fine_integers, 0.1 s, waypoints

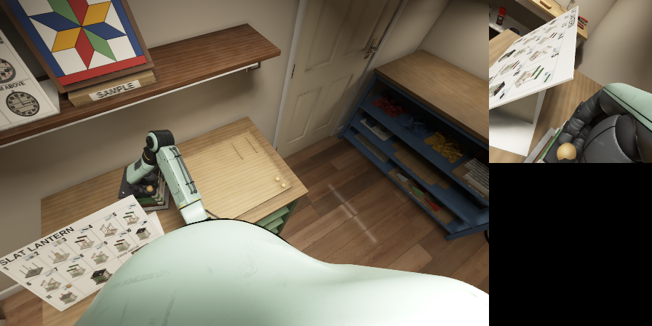R 578 220 189, 0 0 -100, 5 100 0, 16, tips 19 38 149, 31 74 151, 8 74 150, -13 48 80. Base. Camera 97 -23 936, 52 -18 -83, -33 -95 0
57810,22007,18892,-758,-31373,38,1647,1896,3819,14894,3109,7367,15057,838,7385,15020,-1340,4804,7972,0,0,0

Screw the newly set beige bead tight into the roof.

57693,22005,18854,-8755,-30196,62,16,2085,4990,14519,2994,6321,14730,746,6690,14731,-1340,4828,7500,7,-1,-8
